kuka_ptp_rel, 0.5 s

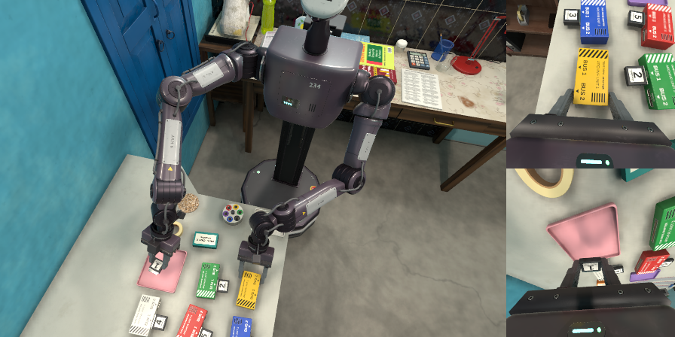R joints 98 28 -127 59 -42 2 -46, 741 -282 73, 50 -5 -87, 9 100 0, 39. L joints 40 5 -46 70 -13 -71 -118, 671 16 17, 58 7 -81, 10 -99 -1, 66. Torso joints 697. Camera 875 63 1004, -52 -16 -84, -33 94 3

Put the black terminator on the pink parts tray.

R: PTP_REL {A1 0.02, A2 0.03, A3 0.00, A4 0.06, A5 -0.01, A6 -0.03, A7 0.01}
R: GRIP(29.0)
L: PTP_REL {A1 -0.03, A2 0.04, A3 0.60, A4 0.87, A5 -0.52, A6 -0.84, A7 -0.05}
L: GRIP(86.2)
